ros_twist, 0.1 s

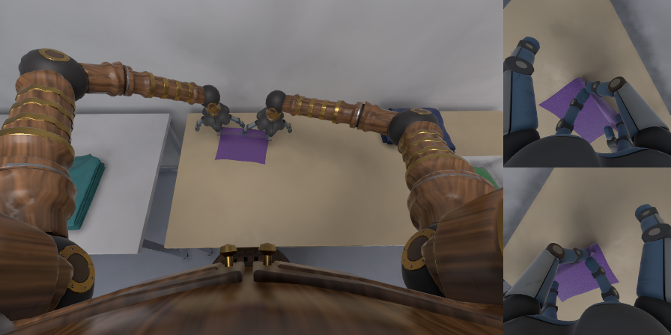R 733 -100 888, 28 4 -96, -96 -2 -28, 0, tips 0 -12 174, 116 0 177, 0 8 172, -115 0 177. L 767 137 888, 27 0 -96, 96 6 27, 0, tips 0 10 175, 115 0 177, 0 -6 172, -116 0 177. Base. Camera 103 -3 1703, 46 -1 -89, -3 -100 0

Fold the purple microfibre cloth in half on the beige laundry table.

right_twist: {linear: {x: -0.070, y: 0.015, z: 0.004}, angular: {x: 0.01, y: -0.20, z: -0.12}}
right_gripper: {position: 0.000}
right_thumb: {thumb_x: 0.000, thumb_y: 0.000, thumb_z: 0.000}
right_index: {index_x: 0.000, index_y: 0.000, index_z: 0.000}
right_middle: {middle_x: 0.000, middle_y: 0.000, middle_z: 0.000}
right_ring: {ring_x: 0.000, ring_y: 0.000, ring_z: 0.000}
left_twist: {linear: {x: -0.061, y: 0.010, z: -0.008}, angular: {x: 0.01, y: -0.19, z: -0.08}}
left_gripper: {position: 0.000}
left_thumb: {thumb_x: 0.000, thumb_y: 0.000, thumb_z: 0.000}
left_index: {index_x: 0.000, index_y: 0.000, index_z: 0.000}
left_middle: {middle_x: 0.000, middle_y: 0.000, middle_z: 0.000}
left_ring: {ring_x: 0.000, ring_y: 0.000, ring_z: 0.000}
cmd_vel: {linear: {x: 0.000, y: 0.000}, angular: {z: 0.00}}
